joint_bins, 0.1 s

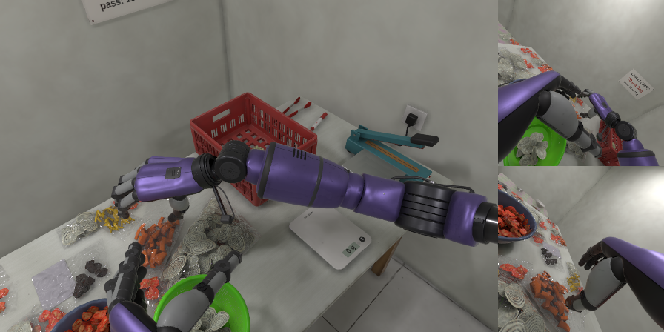R joints 66 0 -49 54 54 -38 -25, 1048 141 159, 39 24 -89, 49 76 42, 110, tips 26 14 218, 37 149 220, 7 150 219, -22 151 213, -48 154 191. L joints 23 22 -20 142 5 -79 110, 730 179 371, 62 -73 -29, -74 -66 11, 168, tips 26 19 216, 37 -182 218, 7 -183 219, -22 -184 213, -49 -181 180. Torso joints 399. Camera 385 263 937, 56 -42 -71, -64 -77 -4

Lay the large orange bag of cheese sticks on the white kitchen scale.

130 130 116 124 136 137 129 155 128 128 128 128 128 128 128 128 128 128 128 128 128 128 128 128 128 128 128 128 128 128 255 128 128 128 128 128 128 128 128 128 128 128 128 128 128 128 128
